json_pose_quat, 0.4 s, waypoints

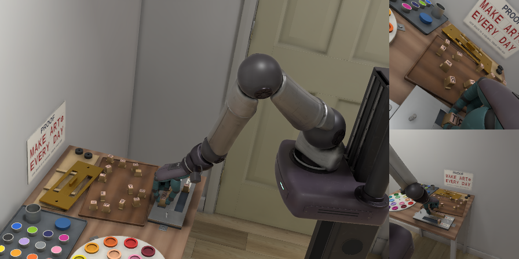R 463 -13 30, 3 -1 -100, 98 -21 3, 4, tips 15 34 125, 15 61 126, 7 45 64, -10 42 58, -22 41 52. Base. Camera 533 1216 1005, -9 -86 -51, -99 2 14
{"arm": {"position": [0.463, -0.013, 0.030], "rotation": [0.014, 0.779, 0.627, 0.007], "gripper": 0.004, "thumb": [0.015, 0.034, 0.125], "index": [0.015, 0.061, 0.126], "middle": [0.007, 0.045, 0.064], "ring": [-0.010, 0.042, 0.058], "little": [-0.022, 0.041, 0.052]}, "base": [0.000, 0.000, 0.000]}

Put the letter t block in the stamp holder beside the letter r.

{"arm": {"position": [0.463, -0.013, 0.035], "gripper": 0.012, "thumb": [0.015, 0.028, 0.124], "index": [0.015, 0.067, 0.126], "middle": [0.007, 0.045, 0.065], "little": [-0.021, 0.041, 0.053]}}
